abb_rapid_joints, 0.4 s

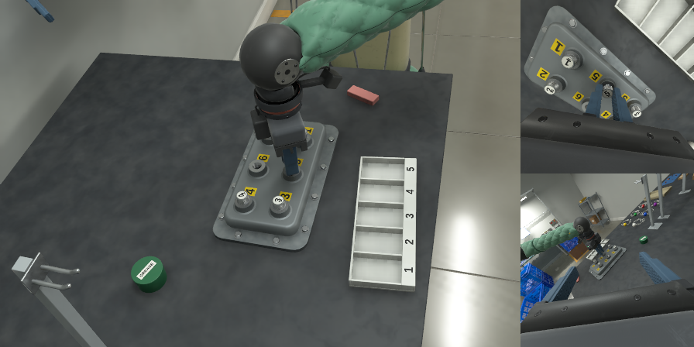R joints 18 24 2 103 -96 70 -34, 814 -272 286, 47 84 -27, 80 -54 -27, 110. L joints 59 24 -69 69 -119 86 163, 918 124 67, 0 0 -100, 85 52 0, 19. Torso joints 836. Camera 1469 388 718, -58 -34 -74, -35 92 -15
T_ROB_R: MoveAbsJ [17.8,24.0,1.6,103.0,-96.1,70.5,-33.8], vmax, fine, tool0;
T_ROB_R: g_MoveTo 110.0;
T_ROB_L: MoveAbsJ [59.0,23.8,-69.4,69.3,-118.9,85.8,162.9], vmax, fine, tool0;
T_ROB_L: g_MoveTo 18.6;
Set_torso [835.5];

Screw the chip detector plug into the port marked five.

T_ROB_L: MoveAbsJ [60.9,24.2,-72.9,69.1,-116.4,84.2,134.9], vmax, fine, tool0;
T_ROB_L: g_MoveTo 0.0;
